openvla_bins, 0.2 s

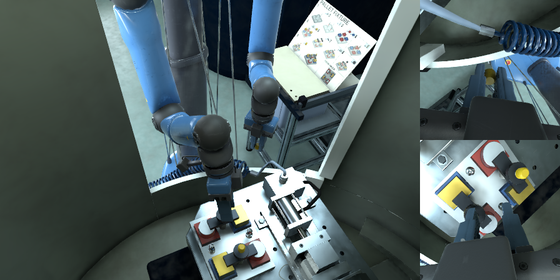R 43 169 796, 17 83 53, -15 56 -82, 34. L 157 17 1079, 0 70 71, -89 -33 33, 16. Base. Camera 1252, 0 -63 -78

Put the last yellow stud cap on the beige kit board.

142 154 108 144 121 136 91 133 125 149 139 129 129 18 128 128 128
